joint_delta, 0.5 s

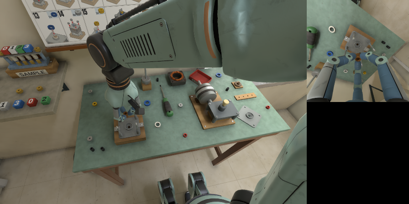R joints -36 2 108 -5 59 -52, 329 240 146, -1 5 -100, 1 100 5, 13, tips 0 -14 147, 13 7 147, -13 7 147. Torso joints 150. Base. Camera 55 196 571, 57 -12 -81, -20 -98 0

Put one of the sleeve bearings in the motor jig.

R502507512500480499487t500502500i497498498m503498498
